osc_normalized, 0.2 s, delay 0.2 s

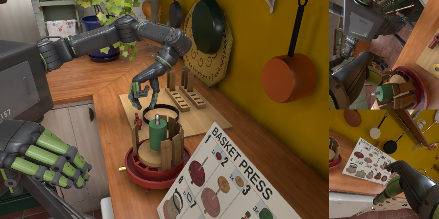R 478 -280 1223, 31 11 -94, 89 32 33, 96, tips 15 -12 123, 21 106 124, 4 106 125, -13 107 122, -28 104 102. L 452 152 1110, 13 -40 -91, 94 33 -2, 22, tips 15 -28 125, 24 -65 126, 7 -65 125, -10 -40 66, -21 -39 59. Base. Camera 730 -478 1502, -28 81 -51, 95 32 -1

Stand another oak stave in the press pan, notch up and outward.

[0.000, 0.000, 0.000, 0.000, 0.000, 0.000, -1.00, 0.000, 0.000, 0.000, 0.000, 0.000, 0.000, 0.000, 0.000, 0.000, 0.000, 0.000, 0.000, 0.000, 0.000, 0.000, 0.028, 0.319, -0.021, -0.005, 0.002, 0.358, 0.54, 0.000, 0.000, 0.000, 0.000, 0.000, 0.000, 0.000, 0.000, 0.000, 0.000, 0.000, 0.000, 0.000, 0.000, 0.000, 0.000, 0.000, 0.000]
